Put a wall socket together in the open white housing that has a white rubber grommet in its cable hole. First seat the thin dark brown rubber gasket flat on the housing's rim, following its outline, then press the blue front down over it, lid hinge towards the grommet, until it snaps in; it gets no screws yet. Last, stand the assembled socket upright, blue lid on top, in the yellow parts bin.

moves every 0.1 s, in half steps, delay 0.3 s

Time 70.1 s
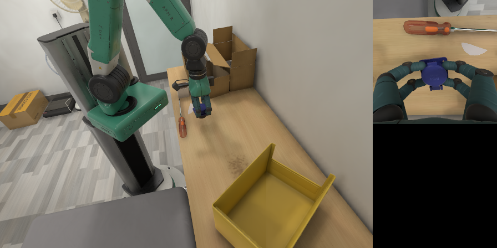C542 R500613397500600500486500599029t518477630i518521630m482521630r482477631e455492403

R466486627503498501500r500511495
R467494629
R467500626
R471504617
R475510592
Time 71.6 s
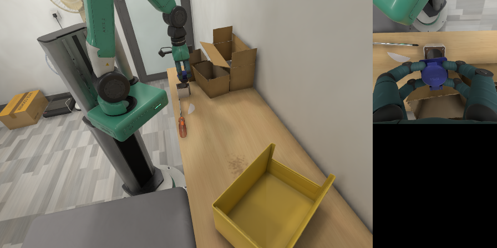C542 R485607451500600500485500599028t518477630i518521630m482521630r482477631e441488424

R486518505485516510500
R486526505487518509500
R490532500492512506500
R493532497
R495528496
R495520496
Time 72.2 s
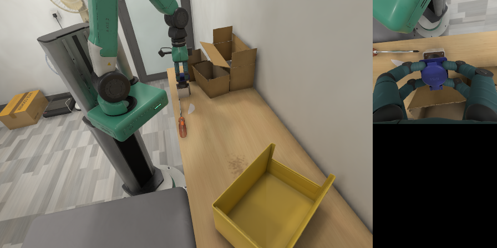C542 R482610451494599492494508600028t518477630i518521630m482521630r482477631e445490428

R498512497500500500500
R499508498
R501504502
R502502503
R502502503505500497500
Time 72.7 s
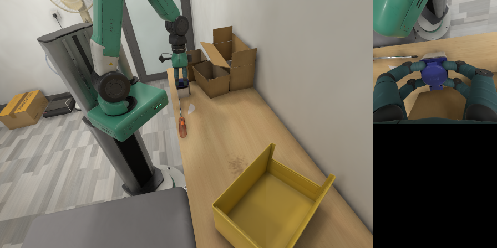C542 R481615450493599490496509599028t518477630i518521630m482521630r482477631e449492431

R501504502512500492500
R499504498515500490500
R498506497512500489500
R499506498507500493500
R500506500
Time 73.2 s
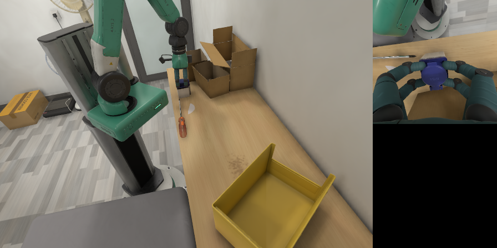C542 R481617451495600494496506600028t518477630i518521630m482521630r482477631e449492431

hold
hold
R500500500
R501494497
R504474488500502500500
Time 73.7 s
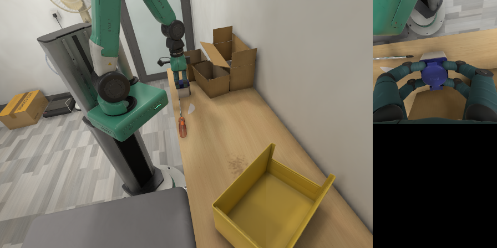C542 R481617451500600500496500600028t519477630i518521630m482521630r482477631e447491429

R509452474
R518432449500506500500
R528424423500510500500
R534420404500512500500
R534424397500512500500
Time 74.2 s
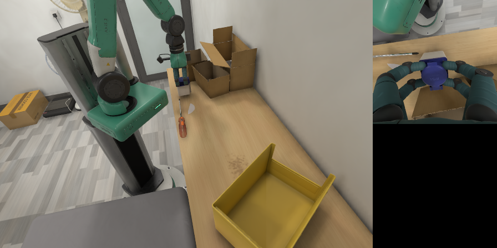C542 R482611447500600500497500600028t519477630i518521631m482521630r482477631e444489425

R537430395498512501500
R538434389498514501500
R539442386497512499500
R541448383497512499500
R543458381497512499500
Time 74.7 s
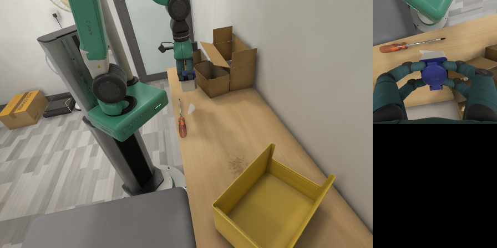C542 R491593424500600501508499600028t519477630i518521631m482521630r482477631e431486413

R545466378498514501500
R544472376498512501500
R544476376498512501500
R545482375497512499500
R545486375499514498500
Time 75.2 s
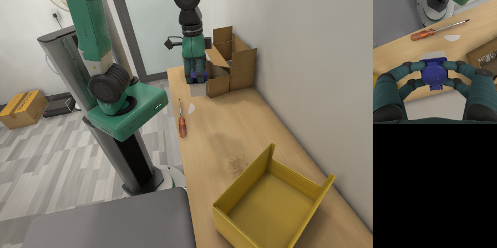C542 R501581394500600501519499598028t519477630i518521631m482521630r482477631e433486408

R544492373499514498500
R544494373497512499500
R544498373498512501500
R545498375498512501500
R544502373499514498500
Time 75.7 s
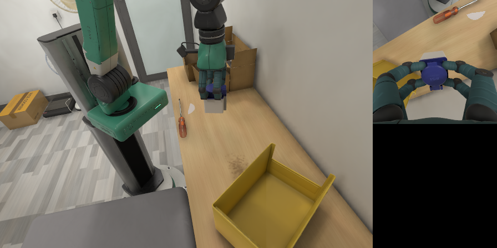C542 R512577364500600501529499596028t519477630i518521631m482521630r482477631e446490397

R544502376499512498500
R544502376499512498500
R544504376498512501500
R540506385497512499500
R537508395499510498500
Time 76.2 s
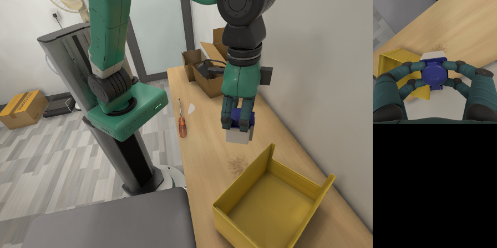C542 R523577332500600501539499592028t519477630i518521631m482521630r482477631e462500379

R531508411499506498500
R525514427
R517512454
hold
R502500496
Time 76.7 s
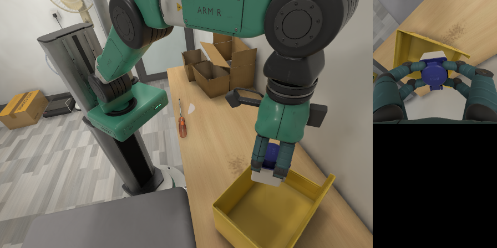C542 R532579306500600501546499589028t519477630i518521631m482521630r482477631e476522358

hold
hold
hold
hold
R500518500
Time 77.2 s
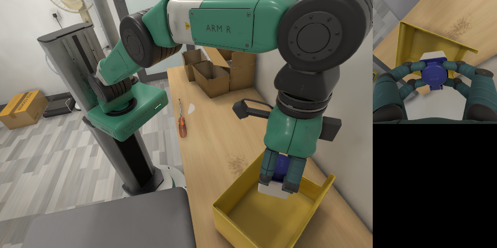C542 R533581302500600500546500589028t519477630i518521631m482521630r482477631e479530353

R500542500
R500578500
R500602500
R500620500
R500620500
R500600500
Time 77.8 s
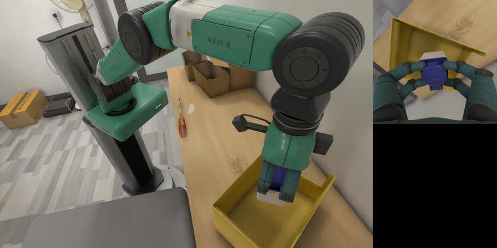C542 R533594302500600500546500589028t519477630i518521631m482521630r482477631e478529354

R500570500
R498540501
R500518500
R500504500
hold
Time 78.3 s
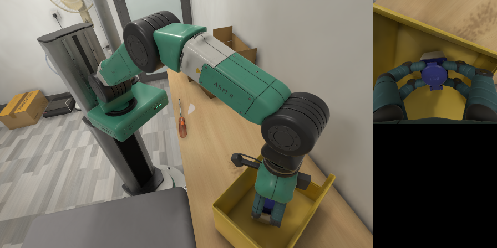C542 R533615302500600500546500589028t519477630i518521631m482521630r482477631e480533352

hold
Rt500502500i500495498m500496499r500506498
R500500500t500500499i500499500m500499500r500501500
R500498500t500498500i500502500m500502500r500498500
R500496500t500495500i500505500m500505500r500496500
R500494500t500490502i500511500m500511500r500491501
R502488499t500492501i500510500m500510500r500491501
R500476500t500496500i500506500m500507500r500495500
R500456500
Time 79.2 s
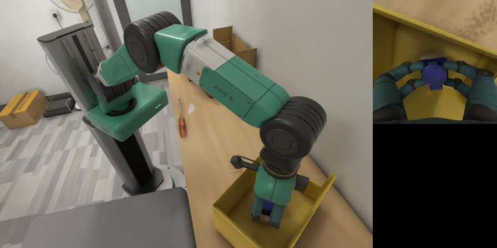C542 R533616302500600500546500589032t519475630i518523631m482522630r482475631e480533352

R500426500t500501500
R500404500
R500392500
R500396500
R500418500
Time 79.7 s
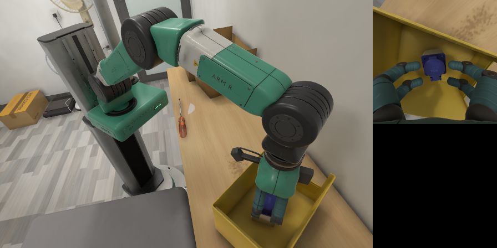C542 R533607302500600500546500589048t519468630i518532631m482532630r482468631e479531353

R500446500
R500474500
hold
R500500500
hold
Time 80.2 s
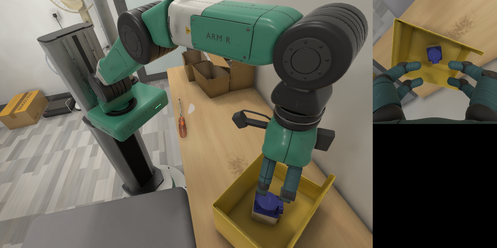C542 R533585302500600500546500589047t519468631i518532631m482532630r482468631e478529354

hold
hold
hold
hold
hold
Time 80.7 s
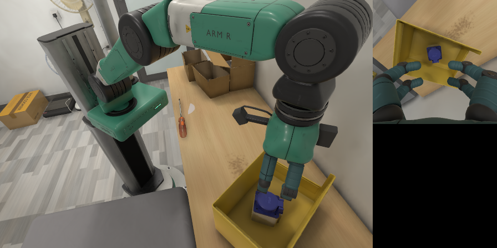C542 R533584302500600500546500589047t519468631i518532631m482532630r482468631e479529354

hold
hold
hold
hold
hold
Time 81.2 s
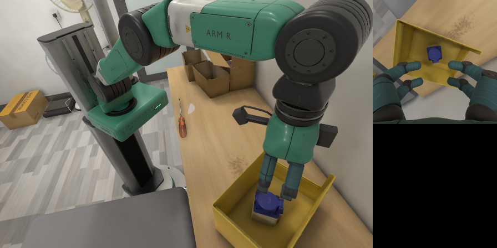C542 R533584302500600500546500589047t519468631i518532631m482532630r482468631e479529354

done
